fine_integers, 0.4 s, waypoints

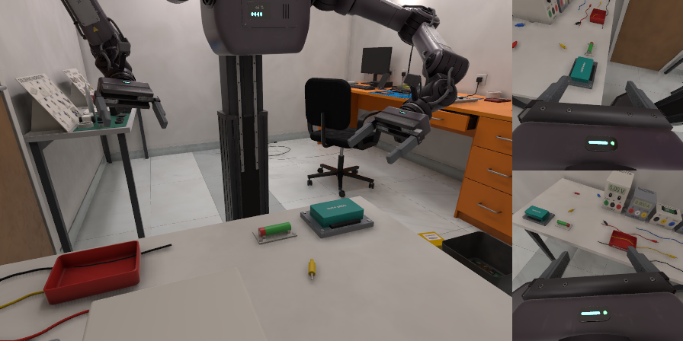R 238 -380 210, 84 13 -53, 27 -94 20, 110. L 445 98 131, 0 -87 -50, -100 -2 4, 110. Base. Camera 939 -397 343, -86 36 -37, 40 92 -3
23821,-38002,21005,26599,5200,15022,11000,44497,9775,13148,16082,-15418,8903,11000,0,0,0

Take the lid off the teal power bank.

26962,-36027,20449,27000,6609,14556,7000,44749,8263,12442,17910,-14316,9220,11000,-6,8,0
